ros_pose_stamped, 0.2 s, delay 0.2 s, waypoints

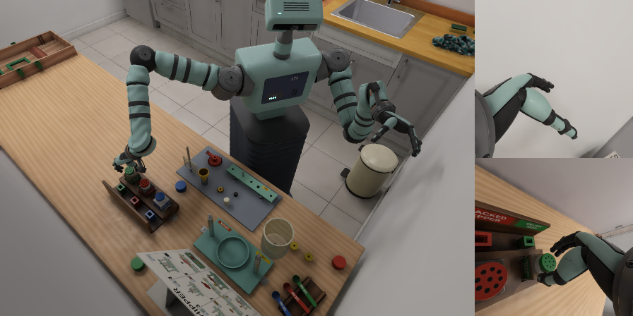R 170 -668 983, -15 5 -99, -32 -95 0, 48, tips 12 9 104, 18 70 105, 4 69 105. L 590 59 1338, 68 -72 -13, -74 -67 -11, 81, tips 13 10 103, 18 -89 104, 3 -89 105. Base. Camera 930 -497 1896, -59 21 -78, 31 95 2
right_pose: {position: {x: 0.1704, y: -0.6679, z: 0.9828}, orientation: {x: -0.983, y: 0.164, z: 0.079, w: 0.014}}
right_gripper: {position: 0.0478}
right_thumb: {thumb_x: 0.0124, thumb_y: 0.0091, thumb_z: 0.1045}
right_index: {index_x: 0.0180, index_y: 0.0695, index_z: 0.1055}
right_middle: {middle_x: 0.0038, middle_y: 0.0694, middle_z: 0.1050}
left_pose: {position: {x: 0.5898, y: 0.0587, z: 1.3385}, orientation: {x: 0.672, y: -0.338, z: 0.618, w: 0.228}}
left_gripper: {position: 0.0806}
left_thumb: {thumb_x: 0.0127, thumb_y: 0.0103, thumb_z: 0.1033}
left_index: {index_x: 0.0178, index_y: -0.0890, index_z: 0.1043}
left_middle: {middle_x: 0.0034, middle_y: -0.0895, middle_z: 0.1053}
base: {forward: 0.0000, left: 0.0000, turn_left: 0.000}

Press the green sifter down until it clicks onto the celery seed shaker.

right_pose: {position: {x: 0.1695, y: -0.6682, z: 0.9811}, orientation: {x: -0.983, y: 0.163, z: 0.079, w: 0.014}}
right_gripper: {position: 0.0481}
right_thumb: {thumb_x: 0.0125, thumb_y: 0.0087, thumb_z: 0.1045}
right_index: {index_x: 0.0180, index_y: 0.0697, index_z: 0.1055}
right_middle: {middle_x: 0.0039, middle_y: 0.0696, middle_z: 0.1051}
left_pose: {position: {x: 0.5898, y: 0.0591, z: 1.3384}, orientation: {x: 0.671, y: -0.338, z: 0.619, w: 0.228}}
base: {forward: 0.0000, left: 0.0001, turn_left: 0.000}
